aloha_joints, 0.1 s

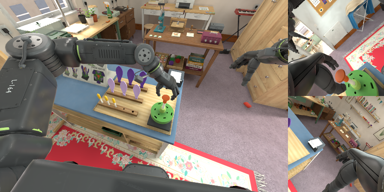R joints -9 122 17 120 -86 50 -134, 477 -310 331, 0 0 -100, 100 0 0, 81, tips 13 -10 103, 18 89 104, 3 90 105, -11 90 102, -24 88 86. L joints 100 27 -99 104 121 -48 -36, 420 -53 232, -2 -7 -100, 20 98 -7, 46, tips 13 -10 104, 20 -68 105, 6 -69 105, -8 -33 56, -18 -33 50. Torso joints 736. Base. Head 7 52. Camera 129 7 589, 61 8 -79, 12 -99 0
[1.745, 0.477, -1.729, 1.815, 2.105, -0.838, -0.631, 0.57, 0.013, -0.010, 0.104, 0.020, -0.068, 0.105, 0.006, -0.069, 0.105, -0.008, -0.033, 0.056, -0.018, -0.033, 0.050, -0.160, 2.133, 0.293, 2.098, -1.498, 0.879, -2.333, 1.00, 0.013, -0.010, 0.103, 0.018, 0.089, 0.104, 0.003, 0.090, 0.105, -0.011, 0.090, 0.102, -0.024, 0.088, 0.086, 0.736, 0.000, 0.000, 0.000, 0.120, 0.902]

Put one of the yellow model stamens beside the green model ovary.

[1.793, 0.581, -1.698, 1.869, 2.131, -0.887, -0.727, 0.50, 0.013, -0.015, 0.104, 0.020, -0.063, 0.105, 0.006, -0.064, 0.105, -0.008, -0.033, 0.056, -0.017, -0.033, 0.049, -0.159, 2.135, 0.295, 2.098, -1.494, 0.881, -2.333, 1.00, 0.013, -0.010, 0.103, 0.018, 0.089, 0.104, 0.003, 0.090, 0.105, -0.011, 0.090, 0.102, -0.024, 0.088, 0.086, 0.735, 0.000, 0.000, 0.000, 0.120, 0.902]
